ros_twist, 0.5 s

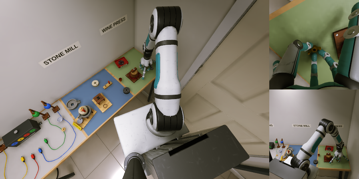R 563 -169 19, 0 0 -100, 80 60 0, 24, tips 0 -19 147, 113 -36 129, 12 16 147, -12 17 147, -112 -36 130. Camera 2 162 850, 43 -17 -89, -37 -93 0

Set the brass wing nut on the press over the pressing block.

twist: {linear: {x: 0.000, y: 0.001, z: -0.004}, angular: {x: 0.00, y: 0.00, z: 0.00}}
gripper: {position: 0.000}
thumb: {thumb_x: 0.000, thumb_y: 0.015, thumb_z: -0.006}
index: {index_x: -0.005, index_y: 0.002, index_z: 0.003}
middle: {middle_x: -0.006, middle_y: -0.009, middle_z: -0.007}
ring: {ring_x: 0.007, ring_y: -0.010, ring_z: -0.004}
little: {little_x: 0.006, little_y: 0.002, little_z: 0.006}
